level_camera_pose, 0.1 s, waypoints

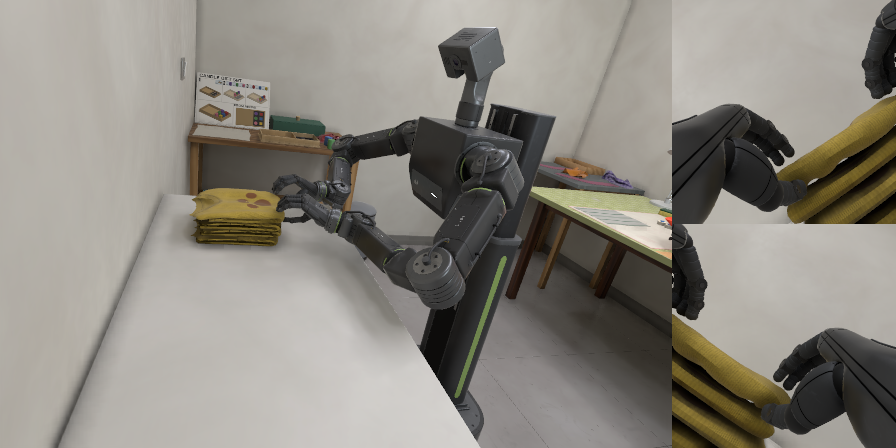R -105 384 1111, -76 47 -45, -43 -88 -19, 23, tips 12 21 105, 18 57 105, 3 57 106, -11 57 102, -23 59 92. L -77 383 982, -88 46 11, 46 89 0, 24, tips 13 -21 104, 18 -58 105, 3 -58 105, -11 -58 102, -23 -59 92. Base. Camera 472, 6 37 93, 99 -15 0
R474596528424547455457412481023t500500500i500500500m500500500r500500500l500500500 L481596496412546511546589500024t500500500i500500500m500500500r500500500l500500500 B500500500

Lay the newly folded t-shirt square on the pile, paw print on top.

R474596528423546455458411482036t500495500i500506500m500507500r500506500l500507500 L481596496412546510546589499036t500506500i500495500m500494500r500495500l500494500 B500499500
